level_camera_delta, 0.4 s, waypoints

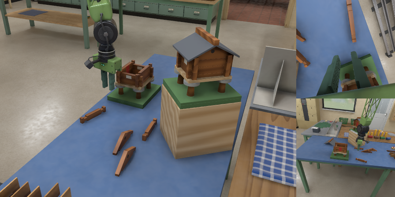R -149 556 1064, 0 100 0, -80 0 59, 26. Base. Camera 676, 1 49 87, 100 -2 0

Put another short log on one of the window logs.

R439556476500507501500 B500500500
